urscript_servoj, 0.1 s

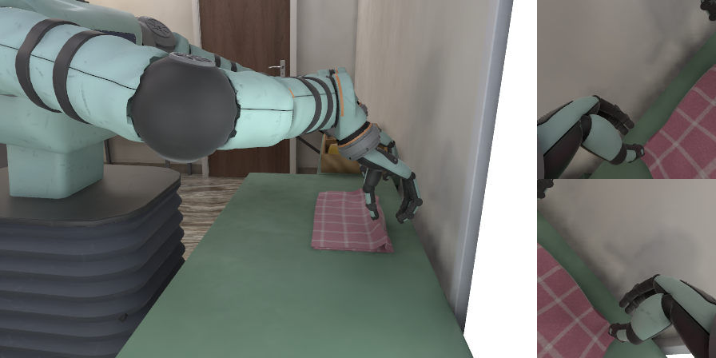R joints 77 36 -70 92 67 -87 98, 581 -46 55, -1 0 -100, 100 6 -1, 26, tips 12 20 104, 18 59 105, 3 58 105. L joints 58 49 -48 100 65 -87 78, 584 175 56, 0 0 -100, -100 8 0, 26, tips 12 -20 105, 18 -58 106, 3 -59 105. Torso joints 223. Base. Camera 489 -668 297, -15 95 -29, 99 15 -1
servoj([1.3507, 0.6365, -1.2141, 1.5986, 1.1693, -1.5261, 1.7083]) # right
rq_move(172) # right
set_thumb([0.012, 0.020, 0.104]) # right
set_index([0.018, 0.059, 0.105]) # right
set_middle([0.003, 0.058, 0.105]) # right
servoj([1.0122, 0.8573, -0.8303, 1.7392, 1.1346, -1.5147, 1.3541]) # left
rq_move(173) # left
set_thumb([0.012, -0.020, 0.105]) # left
set_index([0.018, -0.058, 0.106]) # left
set_middle([0.003, -0.059, 0.105]) # left
set_torso([0.223])
set_base([0.000, 0.000, 0.0000])

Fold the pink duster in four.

servoj([1.3519, 0.6387, -1.2123, 1.6049, 1.1644, -1.5288, 1.7133]) # right
set_thumb([0.013, 0.020, 0.105]) # right
set_middle([0.004, 0.059, 0.105]) # right
servoj([1.0118, 0.8606, -0.8281, 1.7457, 1.1357, -1.5168, 1.3569]) # left
rq_move(172) # left
set_index([0.018, -0.059, 0.106]) # left
set_middle([0.003, -0.058, 0.105]) # left
